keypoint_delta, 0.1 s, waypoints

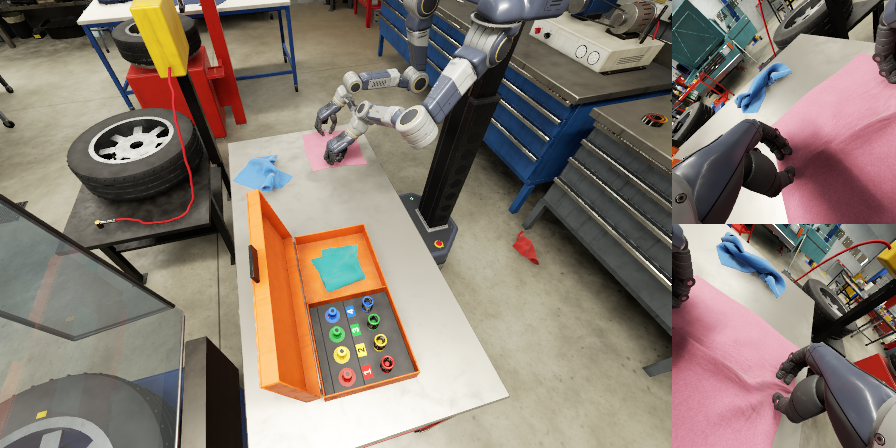R -49 802 1199, -2 100 -1, -98 -2 -21, 19, tips 15 31 123, 24 66 125, 6 65 125, -10 41 65, -22 39 59. L -7 802 998, -1 100 0, 98 1 21, 16, tips 15 -34 123, 24 -66 125, 6 -66 125, -10 -40 66, -22 -39 60. Base. Camera 817, -1 77 63, 100 1 0

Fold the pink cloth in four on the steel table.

R501506501483500496520501504t502518495i499492498m500492497r500500497l501501498 L501505500488499498515499504t501491498i499506498m500506498r500500498l501500498 B500500500
